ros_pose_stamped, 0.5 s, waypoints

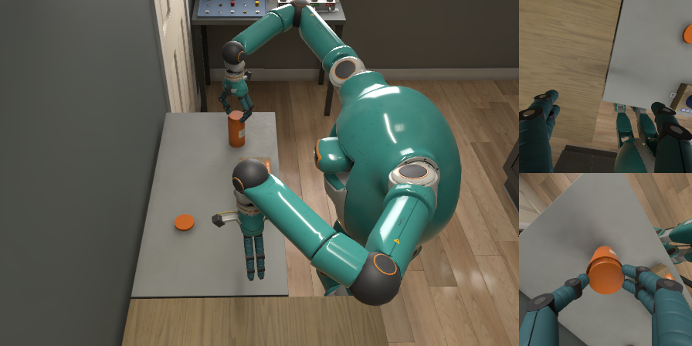R 369 -371 131, -1 1 -100, -74 67 1, 44, tips 0 -31 145, 12 30 147, -12 31 147. L 420 255 228, 0 0 -100, 0 -100 0, 126, tips 0 75 145, 12 -74 147, -12 -74 147. Base. Camera 521 887 1119, -13 -69 -71, -98 17 1
right_pose: {position: {x: 0.3691, y: -0.3713, z: 0.1310}, orientation: {x: 0.404, y: -0.915, z: -0.006, w: 0.004}}
right_gripper: {position: 0.0441}
right_thumb: {thumb_x: 0.0000, thumb_y: -0.0309, thumb_z: 0.1453}
right_index: {index_x: 0.0115, index_y: 0.0302, index_z: 0.1468}
right_middle: {middle_x: -0.0115, middle_y: 0.0306, middle_z: 0.1467}
left_pose: {position: {x: 0.4197, y: 0.2546, z: 0.2283}, orientation: {x: -1.000, y: 0.000, z: 0.000, w: 0.001}}
left_gripper: {position: 0.1261}
left_thumb: {thumb_x: 0.0000, thumb_y: 0.0751, thumb_z: 0.1454}
left_index: {index_x: 0.0115, index_y: -0.0741, index_z: 0.1465}
left_middle: {middle_x: -0.0115, middle_y: -0.0741, middle_z: 0.1465}
base: {forward: 0.0000, left: 0.0000, turn_left: 0.000}

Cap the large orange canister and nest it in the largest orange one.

right_pose: {position: {x: 0.3690, y: -0.3713, z: 0.1282}, orientation: {x: 0.404, y: -0.915, z: -0.006, w: 0.004}}
right_gripper: {position: 0.0299}
right_thumb: {thumb_x: 0.0000, thumb_y: -0.0269, thumb_z: 0.1443}
right_index: {index_x: 0.0115, index_y: 0.0272, index_z: 0.1458}
right_middle: {middle_x: -0.0115, middle_y: 0.0276, middle_z: 0.1457}
left_pose: {position: {x: 0.4197, y: 0.2546, z: 0.2282}, orientation: {x: -1.000, y: 0.000, z: 0.000, w: 0.001}}
base: {forward: 0.0001, left: 0.0000, turn_left: 0.000}
